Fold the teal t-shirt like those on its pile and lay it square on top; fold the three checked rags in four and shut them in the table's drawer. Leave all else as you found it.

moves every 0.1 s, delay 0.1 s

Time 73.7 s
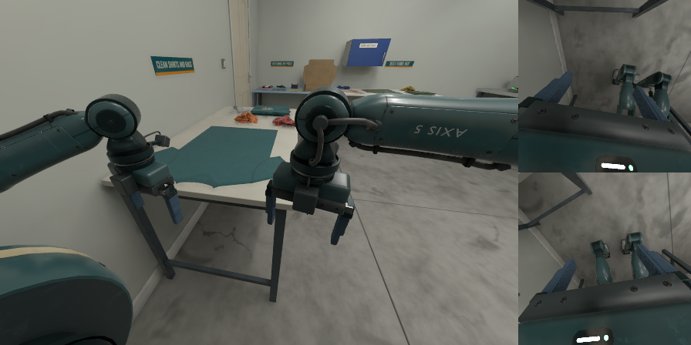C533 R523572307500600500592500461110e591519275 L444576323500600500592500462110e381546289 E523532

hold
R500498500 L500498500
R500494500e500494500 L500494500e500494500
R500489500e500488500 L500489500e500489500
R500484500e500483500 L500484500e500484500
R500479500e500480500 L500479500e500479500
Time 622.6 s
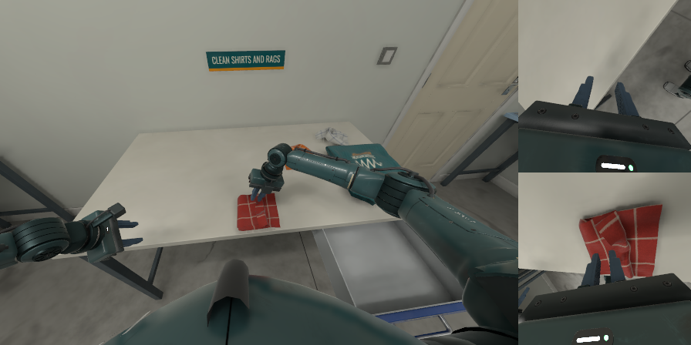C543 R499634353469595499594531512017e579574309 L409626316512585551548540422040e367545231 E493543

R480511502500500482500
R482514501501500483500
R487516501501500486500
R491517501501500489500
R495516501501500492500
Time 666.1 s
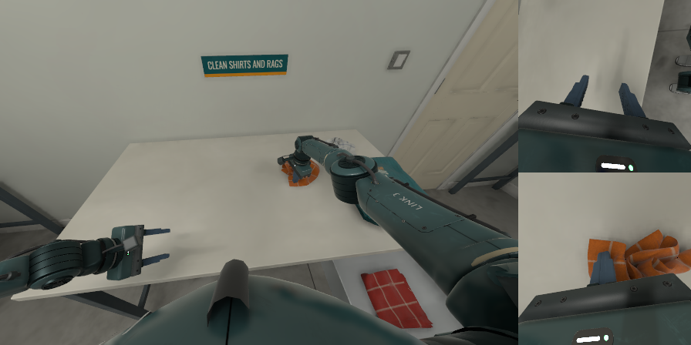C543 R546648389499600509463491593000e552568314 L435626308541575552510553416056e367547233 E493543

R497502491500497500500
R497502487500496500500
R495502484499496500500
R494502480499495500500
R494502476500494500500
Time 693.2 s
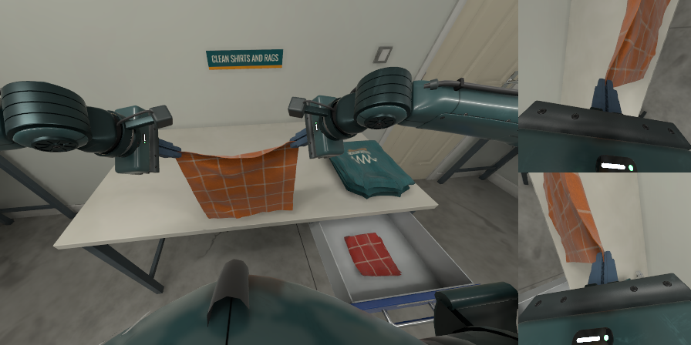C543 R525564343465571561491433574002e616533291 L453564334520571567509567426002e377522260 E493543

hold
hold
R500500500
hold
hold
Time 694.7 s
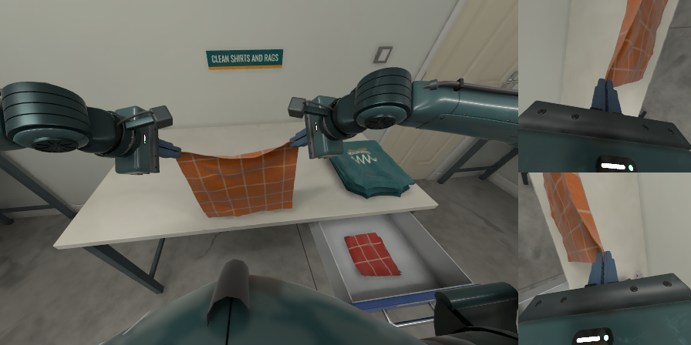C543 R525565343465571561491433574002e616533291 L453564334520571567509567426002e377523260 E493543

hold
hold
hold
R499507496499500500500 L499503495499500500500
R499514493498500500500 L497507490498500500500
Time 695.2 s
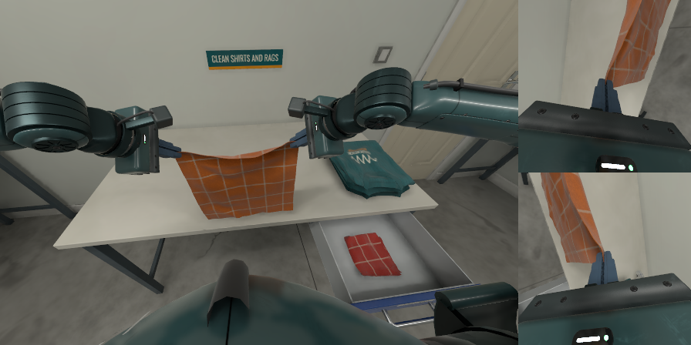C543 R525565343465571561491433574002e616533291 L453564334520571567509567426002e377523260 E493543

R498520493498500500500 L495512489497500500500e497502493
R497523496497500499500 L495516493497500500500
R497525507496500499500 L497520505497500500500
R497525518496500499500 L497523517496500499500
R497525523496500500500 L497524523496500499500
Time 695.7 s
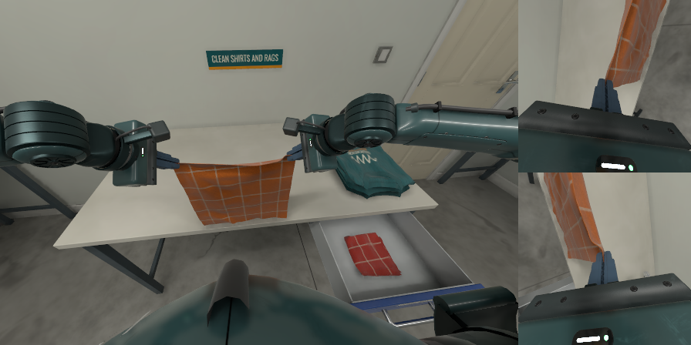C543 R523575342466574557491437577002e615536293 L451571332520574564509564424002e376524259 E493543

R497524523497500500500 L497524524496500500500
R497523523497500500500 L497523523496500500500
R498522523496500500500 L498523523496500499500
R498522522496500499500e489505510 L498523523496500499500
R497523522496500499500e488505511 L497523523496500500500
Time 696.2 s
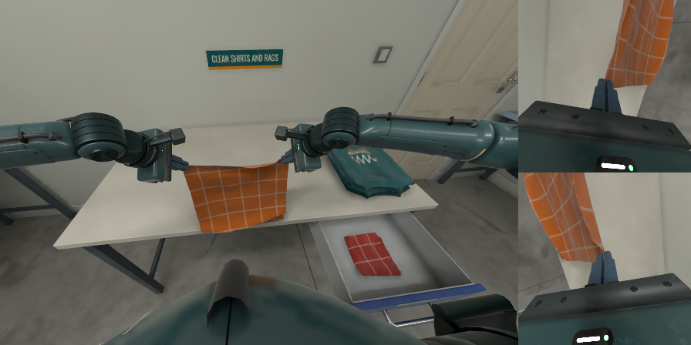C543 R522587353466578553491441580002e610541298 L450583343521578559509558419002e379528268 E493543

R497523522496500500500e488506510 L497523523497500500500
R497523523497500500500e487508510 L497524523497500499500
R497523523497500500500e486508511 L497523523497500499500e512507517
R497523522497500500500 L497522523497500499500e513506517
R497523522497500500500 L498522523497500500500
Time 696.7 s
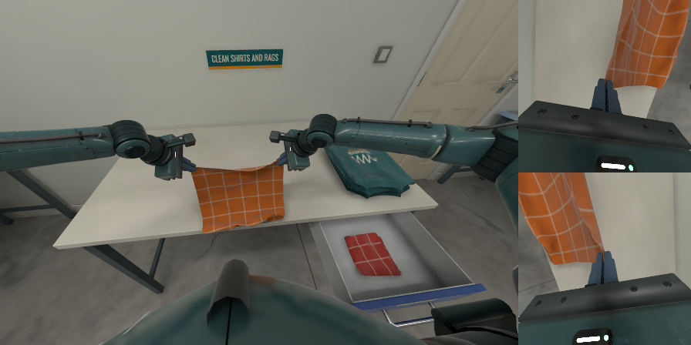C543 R521600366467582546490448585002e603545304 L448597357522582553509552415002e385532276 E493543

R497523522497500499500 L498523523497499500500
R497523523497501499500 L497524523497499500500
R498523523497501500500 L497523523497500499500
R498523523497500500500 L497523523497500499500
R497523522497500500500 L497523523497500500500
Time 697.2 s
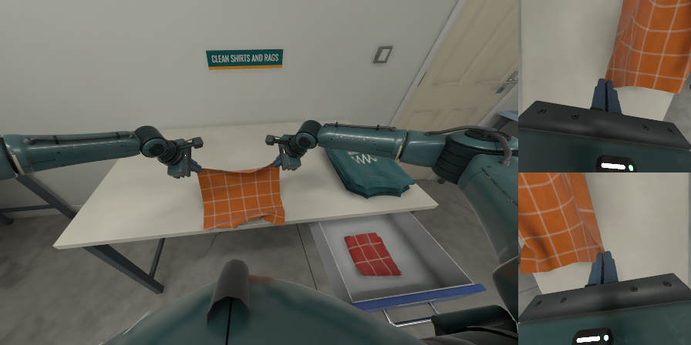C543 R519613378467585542490453588002e594550309 L447609369522585548510547412002e393538285 E493543

R497522521498500500500 L498522522498500500500
R497519520498500500500 L498520519498500500500
R498516516 L498516515498500500500
R499512511499500499500 L499512511
R500506506 L500506506
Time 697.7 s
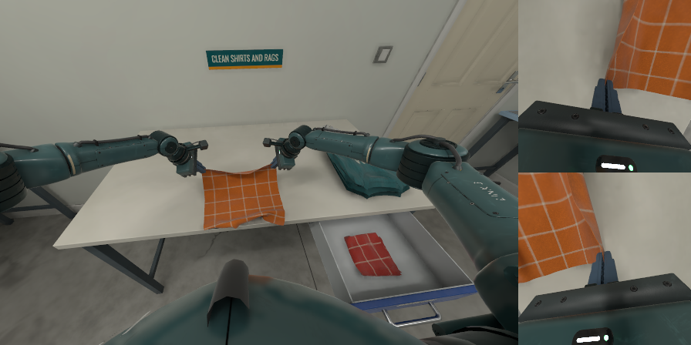C543 R518623388467587538490457590002e583557313 L446619379523587544510543410002e402547292 E493543

hold
hold
hold
L499500500
hold
hold
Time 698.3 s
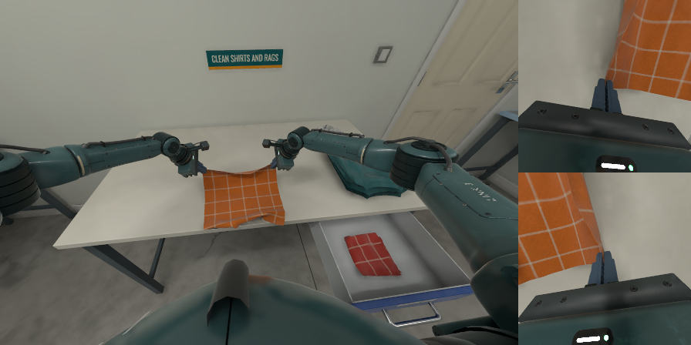C543 R518626390468587537489457590002e581558313 L446622381523587544510542410002e403549293 E493543

hold
hold
R501494494 L501494494e495491497
R502487488499500500500 L501487488e491485496
R503479481e519483496 L502479481499500500500
R503474476499500500500 L502475476
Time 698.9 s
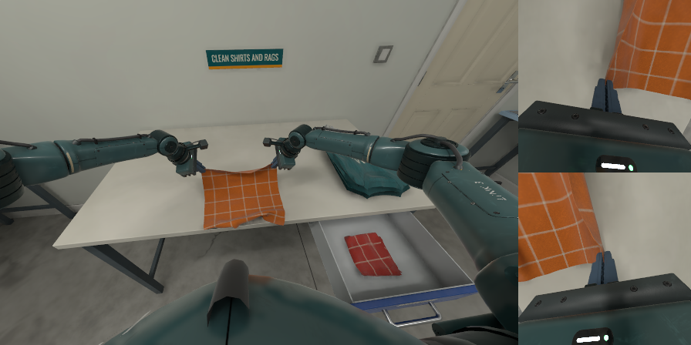C543 R518622387468587537489458590002e584556313 L446618378522587544510543410002e401545292 E493543

R504471472 L502471472
R504469470 L503468470498500499500
R504467470498500500500 L503467469
R504467470 L503467469
R504467471498500500500 L504467470498500500500
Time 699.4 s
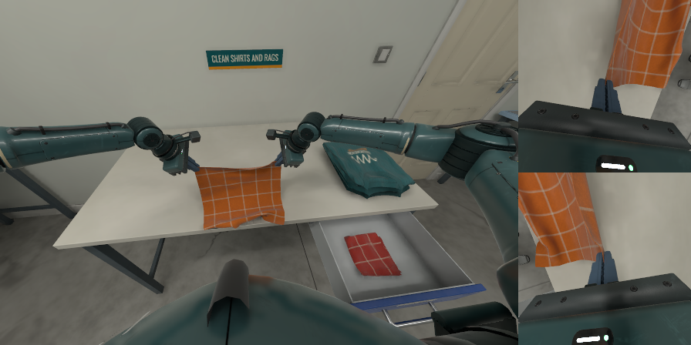C543 R520605372468588536490459591002e596547308 L447602363523588542511541409002e391535283 E493543

R504466471 L504466471e489480483
R504466471498499499500 L504465471498500500500
R504466470e513482490 L503466470498500500500
R504468470498500499500e512483490 L503468469498500500500
R504470468497500500500e512485489 L504470468498500500500
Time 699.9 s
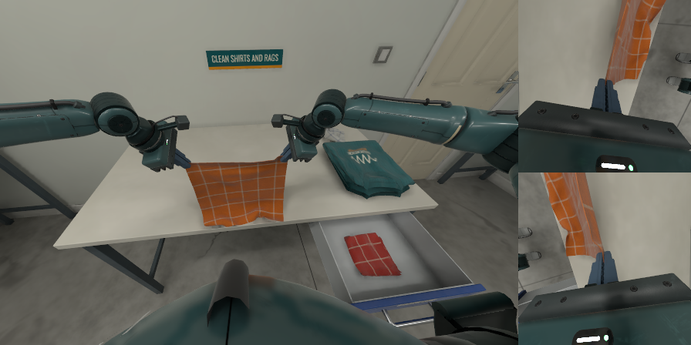C543 R522588356468588534489461591002e605539302 L449584347523588540511539409002e384526273 E493543

R504472466497500500500e511487489 L504471465497500500500
R504473464497500500500e512488488 L504473463497501500500
R505479461497500499500e511489488 L504479461497501500500
R505487461497500499500 L505487462497500500500
R504506468 L504506467
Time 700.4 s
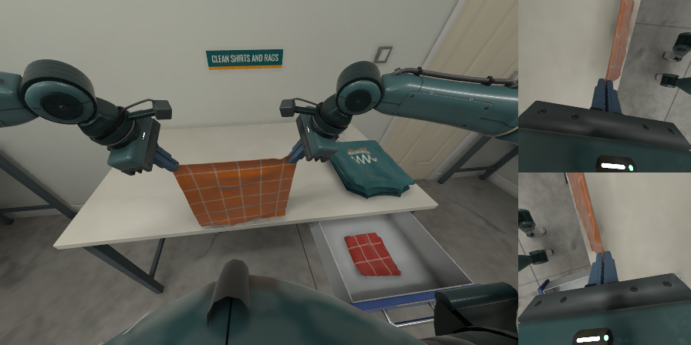C543 R525574337469590531490464593002e612532296 L451571327523590537510536407002e379520263 E493543

R503524476 L503524476
R501535487 L502534487
R500536496 L501535496
R500532500 L500532499
R500525500 L500525500e500507504
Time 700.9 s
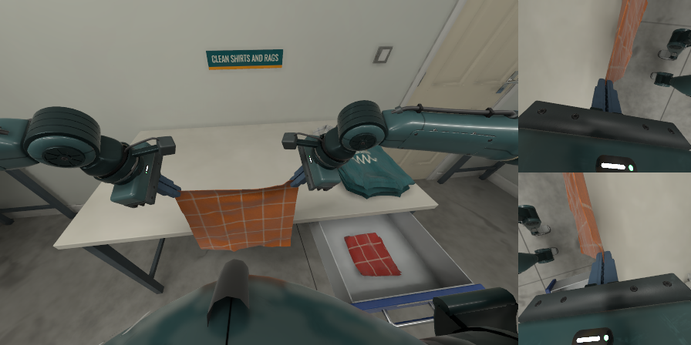C543 R525588329469590530489466593002e615537293 L453584319523590536511534407002e376525260 E493543

R500514500 L500514500500500499500e500502501
R500504500
hold
hold
hold
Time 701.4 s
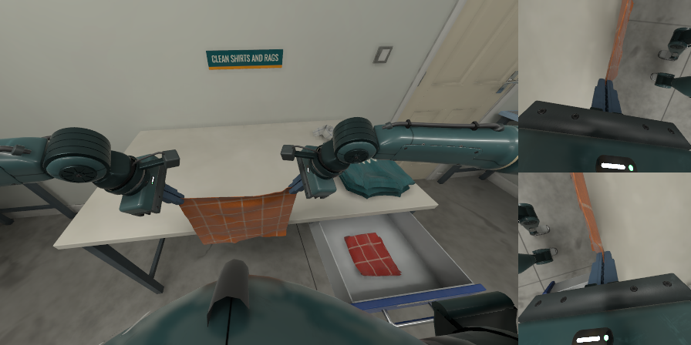C543 R525593329469590530489466593002e615540294 L453589319524590536511534407002e376527261 E493543

hold
hold
hold
hold
hold
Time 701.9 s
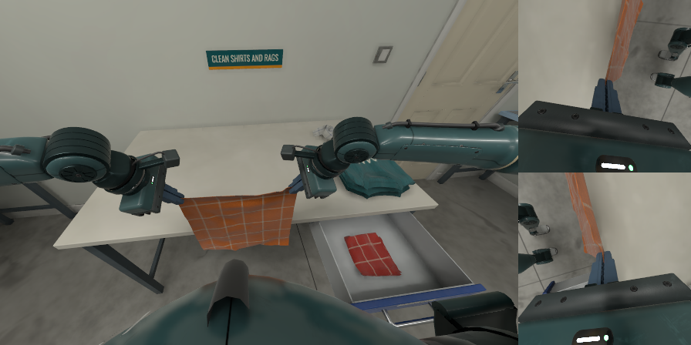C543 R525593329469590530489466593002e615539294 L453589319524590536511534407002e376527261 E493543

hold
hold
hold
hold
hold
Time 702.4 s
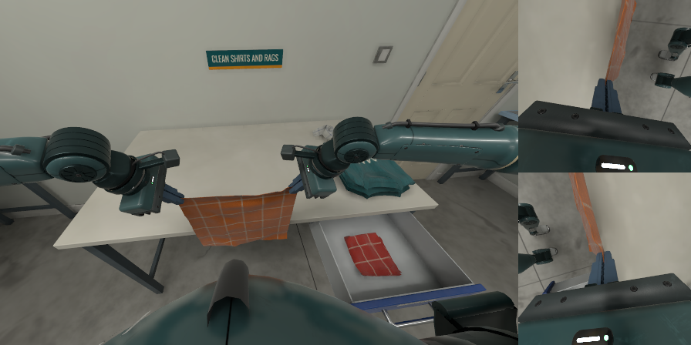C543 R525593329469590530489466593002e615539294 L453589319524590536511534407002e376527261 E493543

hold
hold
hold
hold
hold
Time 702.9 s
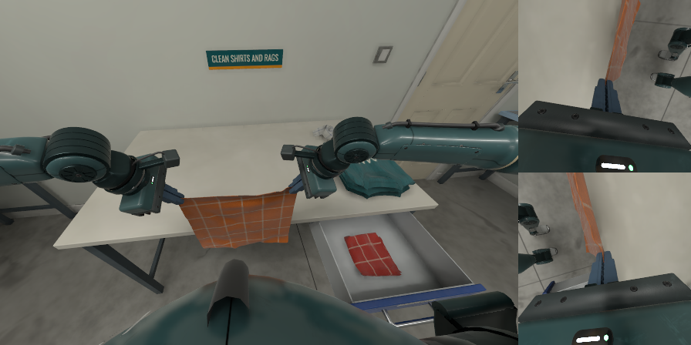C543 R525593329469590530489466593002e615539294 L453589319524590536511534407002e376527261 E493543

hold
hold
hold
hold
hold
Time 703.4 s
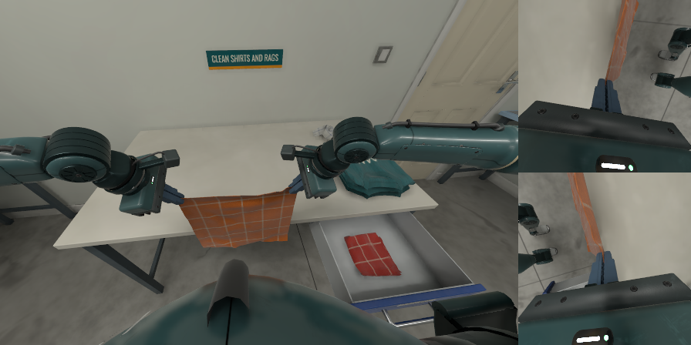C543 R525593329469590530489466593002e615539294 L453589319524590536511534407002e376527261 E493543

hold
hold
R499502506 L499502506
R499504512 L498504512
R498506519501500500500 L498506520501500500500
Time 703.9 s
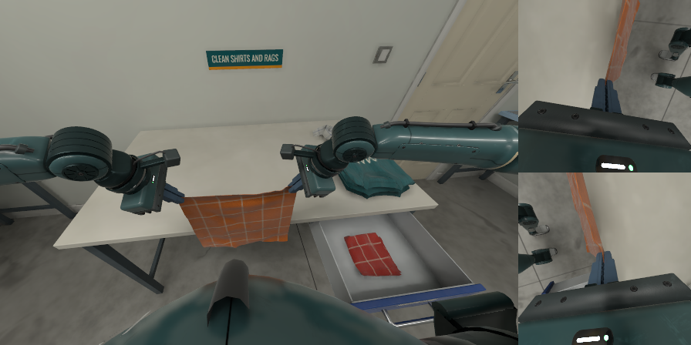C543 R525593330469590530489466593002e615540294 L452590320524590536511534407002e376527262 E493543

R497508524 L498507525502500501500
R496510527502500501500e492502508 L497509528502500501500
R496511529e490500509 L496511529502500500500
R496511529502500500500e490504510 L496512529502500500500
R497512528502500500500e490507509 L497513530502500500500
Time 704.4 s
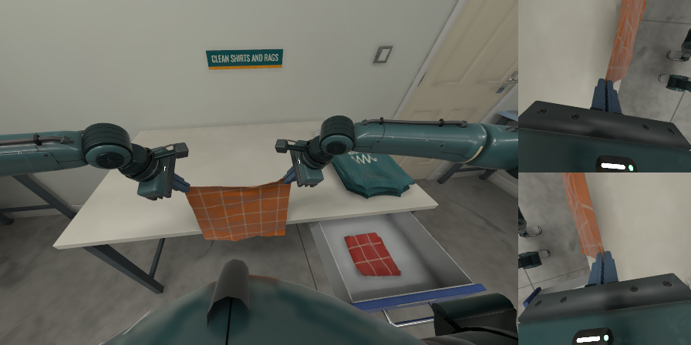C543 R524598344468589532489463592002e611540298 L451595334523589538511537408002e379528268 E493543

R497514528502500501500e490507507 L497514529502500500500
R497515528502500501500 L497515528502500500500
R496515527503500500500 L497515528502500500500
R496516526 L496516528502500500500
R497516526502500500500 L496516528503500500500e511506514
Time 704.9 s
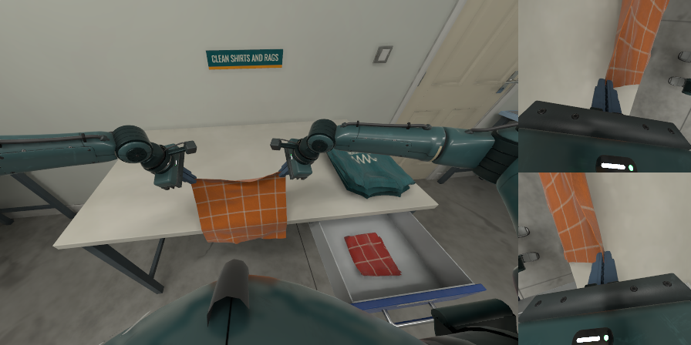C543 R522605357468588535489460591002e605545303 L449602348523588541510539409002e385532276 E493543

R497516527502500501500 L497516528
R497516527503501501500 L497516528502499500500
R496515527 L497516528502499500500
R496515528502500500500 L496516528503500501500
R496515528503500500500e483507508 L497516529503500501500
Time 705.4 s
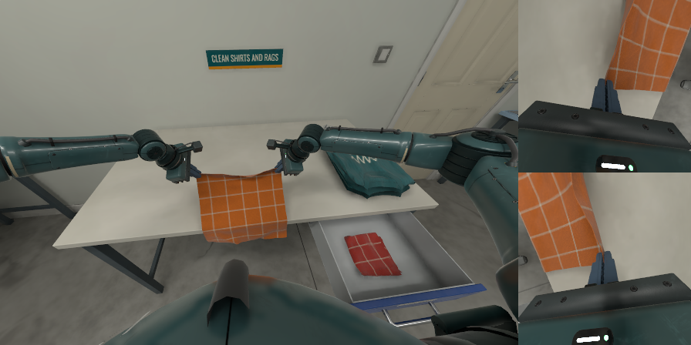C543 R520615373468587538490457590002e597550307 L447611364523587544510543410002e391537284 E493543

R497515528e481507508 L497515529503500500500
R497515528503500500500e481509507 L497514529
R496513529503500501500e480509507 L496513529502500500500
R496512529503500501500e478511507 L497511530503500500500
R497509528 L497509529503500501500
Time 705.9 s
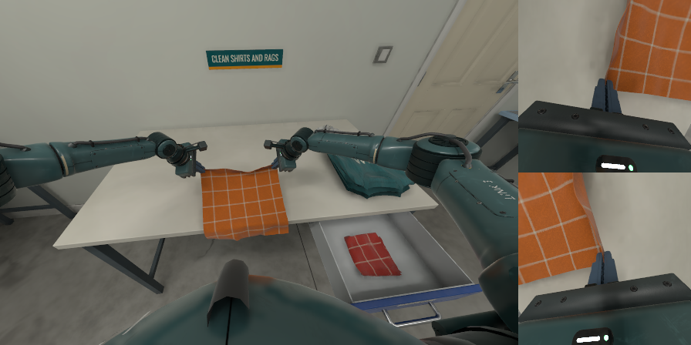C543 R518623388467585542490453588002e587555312 L445619380523585547510546412002e400545291 E493543

R497508526502500500500 L497508527503500501500
R497506522 L497506522
R498504516502501500500 L498504516
R499501508 L499502508501499500500
hold
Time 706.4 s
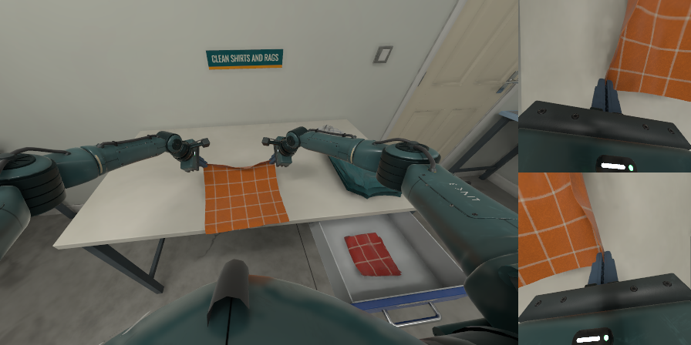C543 R517626399467584544490451586002e575560314 L444623391522584550510549413002e409553296 E493543

hold
hold
hold
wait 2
R502501497501499500500 L501501496501500500500
R505503492 L503502491
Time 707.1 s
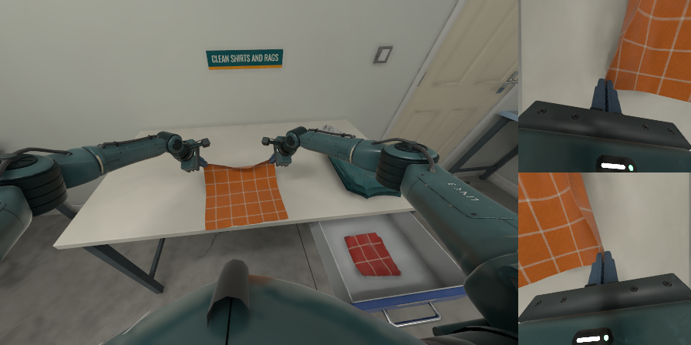C543 R517626399467583544490450586002e575560315 L444623391522583551510550414002e410553296 E493543

R507504487502499500500 L505504485502499500500
R507504484502499501500 L507504481502498500500e487487493
R508504482502498501500 L507505477502498501500e487486493
R508505480503498500500 L506505475502499501500e488488494
R507505479503499500500 L505505474503499500500
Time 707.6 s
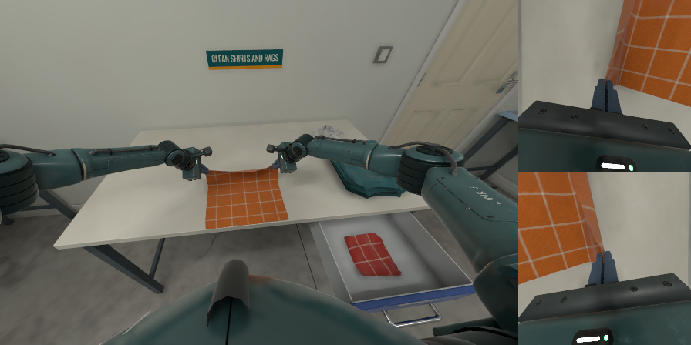C543 R521628393466582546489447584002e584560312 L447624383520582554512553416002e404548293 E493543

R505504478503499501500 L505504474504499500500
R504503478504499501500e519498491 L505503473504499500500
R504504477504500501500 L504503473504500500500
R503503477504500501500 L504503474504500501500
R503504477505500500500 L504504475505500501500
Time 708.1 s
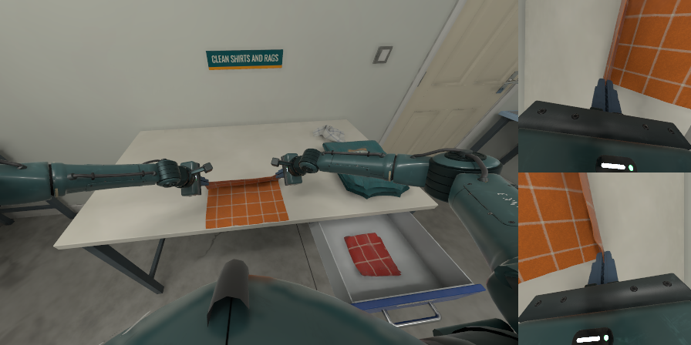C543 R523631380464578552488441580002e595560307 L450627368519578560512559420002e395547288 E493543

R503504478506500501500 L504504475506500501500
R504505478506500501500 L504504475507500501500
R504504478507500501500 L504505476507500501500
R504505478507500501500 L504507477507500501500
R503507479508500501500 L504508477508500501500
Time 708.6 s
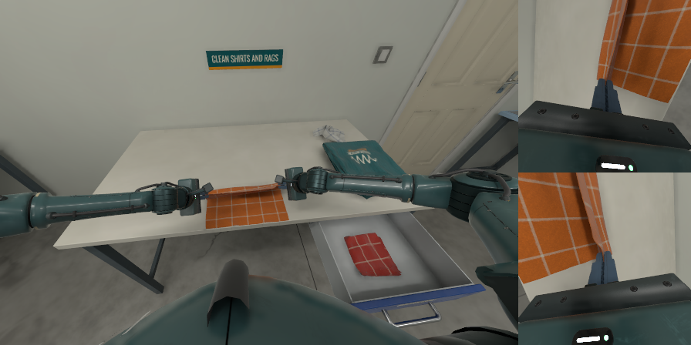C543 R525632367463571560489432573002e604565299 L452629355517571568511568427002e388556279 E493543

R503507480509500502500 L503509478509500501500e494519486
R503509481510500502500 L503511478510500501500
R503510482510500502500 L503513479510500501500
R503511483511500502500 L503514480511500501500
R503511483511500501500 L503514482512500502500
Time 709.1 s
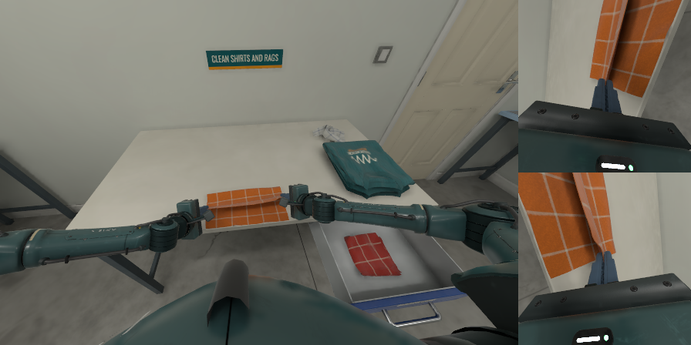C543 R526637357461559571491421560002e610575288 L453635343516559579509579439002e385566271 E493543

R503512484511500501500e503519480 L503514483511500502500
R503512487511501502500e501518481 L502514485510500501500
R502510490509501502500 L502512489509500501500
R501508492507500501500 L502509492507500501500
R501504496 L501505496
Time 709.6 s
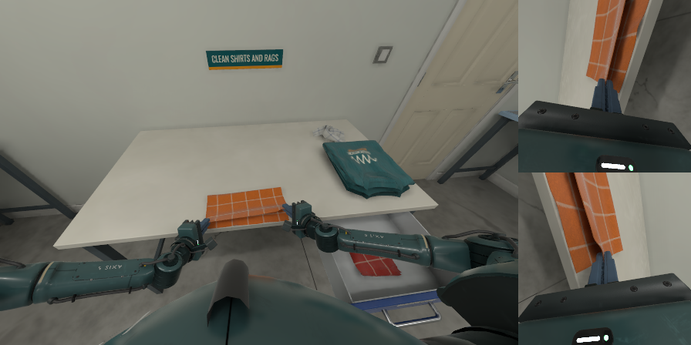C543 R528642350460545580493412547002e611585278 L455642335515545588507588454002e386578265 E493543

hold
hold
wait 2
R500500499501500500500 L500500499501500500500
R500501497 L500501499502500500500
R500501496502501500500 L500502499502500501500
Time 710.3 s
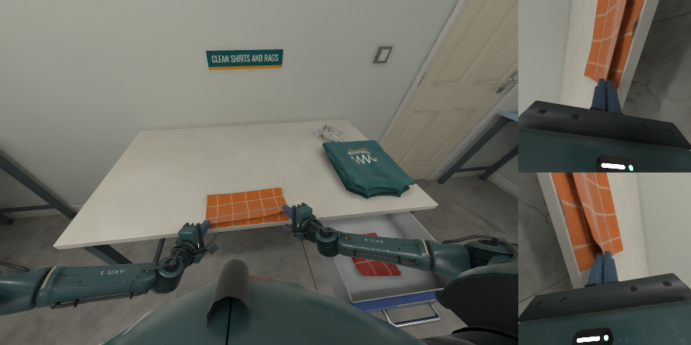C543 R528643349460542581493410543002e611587276 L455643334515542589507590457002e387580264 E493543

R501501495503501500500 L500501498502500501500
R501501494503501501500 L500501498502501500500
R501502494 L500502498503501500500
R501501495502501500500 L500502498
R501502495503501500500 L500502497502500500500
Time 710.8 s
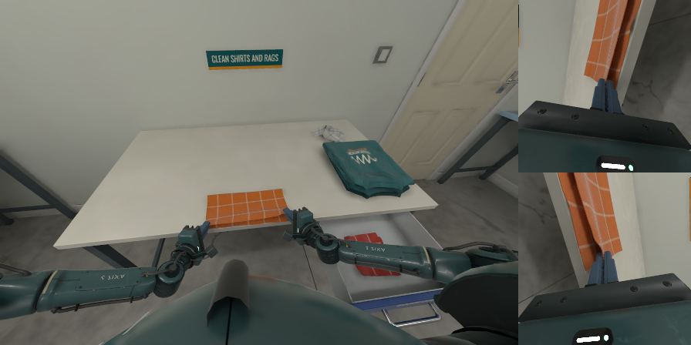C543 R528644346460539583495408540002e611589274 L455644333515539591505592460002e387581263 E493543

R501501495 L500501498502500500500
R501501497 L500501499502500500500
R500500499501500500500
hold
R500500500
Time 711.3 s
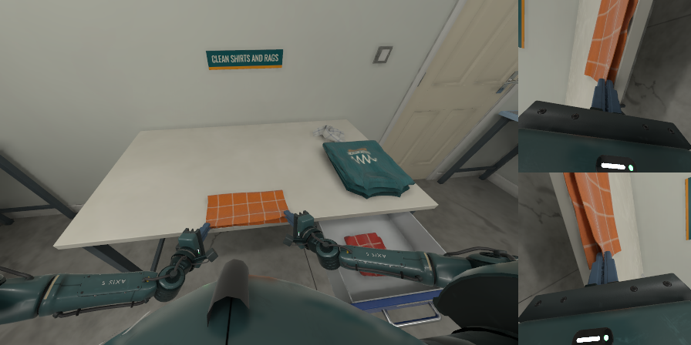C543 R529645344461536585495407537002e611590272 L455645332515536592505593463002e388583262 E493543

hold
hold
R500499500500500500510 L500499500500500500510
R500497501500500500513 L500498501500500500513
R501497500 L500497500
R501499498 L499498497500500500504
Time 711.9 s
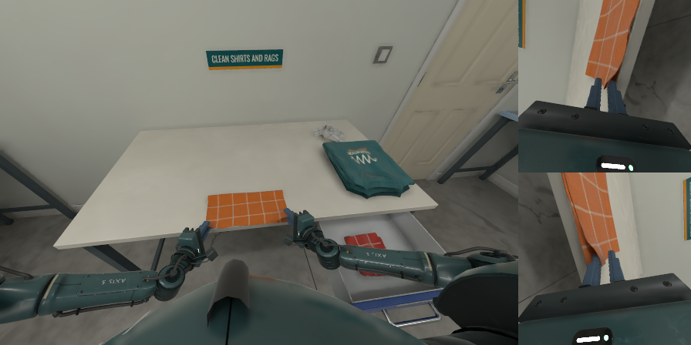C543 R529644344461536585495407537015e611590272 L455644333515536592505593463014e388582263 E493543

R502498494 L499499494e497497500
R504498491500500500503 L498499490
R506499487 L498499487
R507498485 L497498484500500500503
R508496483 L497496482
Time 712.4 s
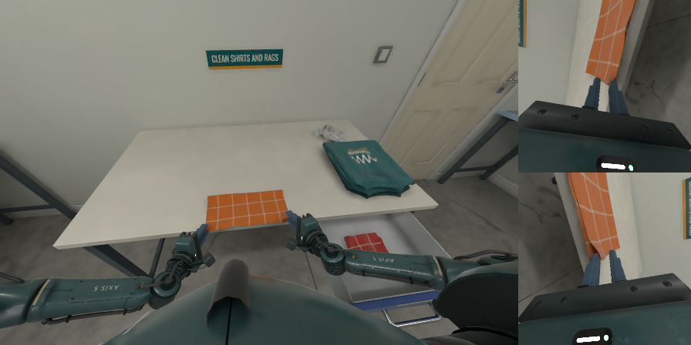C543 R531643340461536585495407537018e614589270 L454643328515536592505593463019e386581261 E493543

R508492484500500500506 L497493481500500500504
R507487485 L497486483
R506483488 L498482487
R504489493 L499488493
R501496498
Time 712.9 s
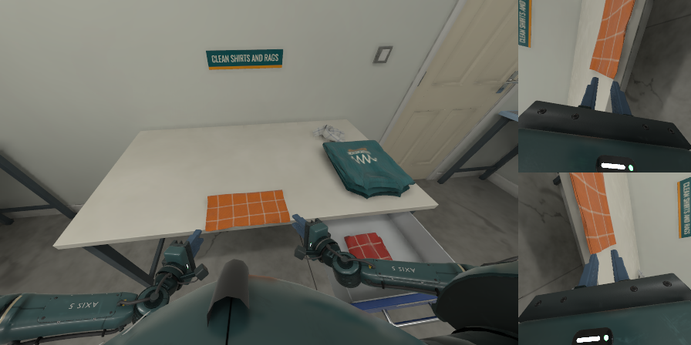C543 R534637332461536585495407537024e619584266 L453637319515536592505593463023e382579256 E493543

hold
hold
R497498501498502501500 L499500500
R494496502495504503503 L498500499500500500503
R490494504492506504500 L497500498
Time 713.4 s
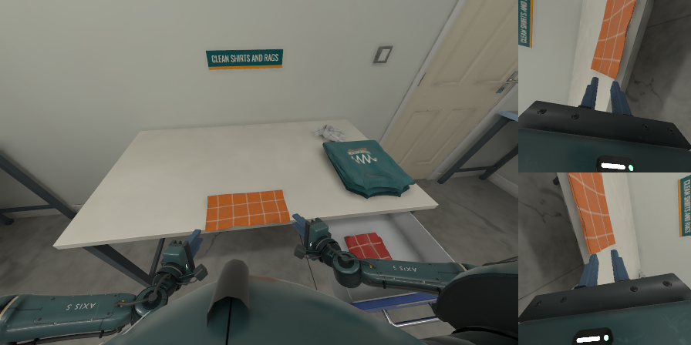C543 R534636332462537585497408539024e619583265 L452637319515536592505593463024e381578255 E493543

R488493504490507505505 L497500497
R486492504488508506500 L497500497500501500500
R485492505487510506500 L496500497
R483492505486510506500e483507519 L496500498
R482494505486510507505e482507519 L496500497500500500503
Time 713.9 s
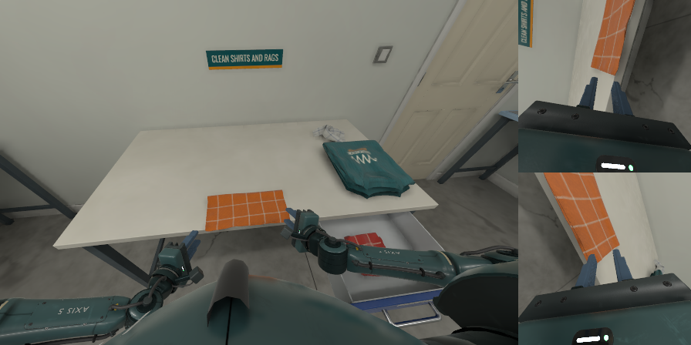C543 R527632335470551581514418556030e614587271 L451637318516536592505593463026e380577253 E493543

R482495504487509507500e481508518 L496500497
R482496504487509506503 L496500497
R481496504487510506500 L496500498
R481496505487510507500 L496501498500501500503
R480497505487510507500 L496501497e498495500
